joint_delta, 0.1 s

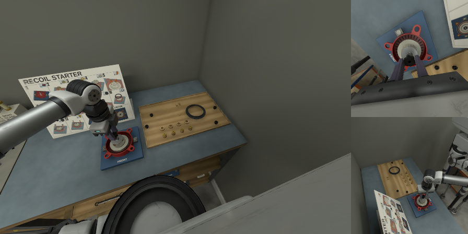R joints -85 108 86 126 74 82 -116, 600 134 119, 1 1 -100, 97 -26 1, 29. Torso joints 643. Base. Camera 243 -25 571, 61 -21 -76, -32 -95 0

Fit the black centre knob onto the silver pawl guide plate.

R501497507502507496498488 B500500500
